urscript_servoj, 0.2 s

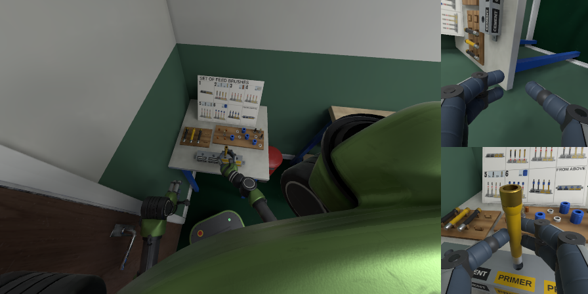R joints -3 -37 113 98 -22 -4, 441 -202 112, 94 -26 -21, -26 -96 0, 9, tips 0 -13 143, 12 13 146, -12 13 146. L joints -25 -31 137 0 -98 -1, 349 93 114, 67 -33 -66, -60 29 -75, 26, tips 0 22 145, 12 -21 147, -12 -21 147. Torso joints 705. Base. Head -22 60. Camera 92 -25 845, 46 -19 -86, -38 -92 0
servoj([-0.0609, -0.6381, 1.9792, 1.7099, -0.3806, -0.0745]) # right
rq_move(237) # right
set_thumb([0.000, -0.013, 0.143]) # right
set_index([0.012, 0.013, 0.146]) # right
set_middle([-0.012, 0.013, 0.146]) # right
servoj([-0.4377, -0.5431, 2.3925, 0.0035, -1.7027, -0.0133]) # left
rq_move(203) # left
set_thumb([0.000, 0.022, 0.145]) # left
set_index([0.012, -0.021, 0.147]) # left
set_middle([-0.012, -0.021, 0.147]) # left
set_torso([0.705])
set_base([0.000, 0.000, 0.0000])
set_head([-0.3920, 1.0441])

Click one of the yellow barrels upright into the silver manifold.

servoj([-0.0632, -0.6378, 1.9834, 1.6668, -0.3756, -0.0318]) # right
rq_move(255) # right
set_thumb([0.000, 0.015, 0.127]) # right
set_index([0.012, -0.013, 0.132]) # right
set_middle([-0.012, -0.013, 0.132]) # right
set_head([-0.3893, 1.0421])
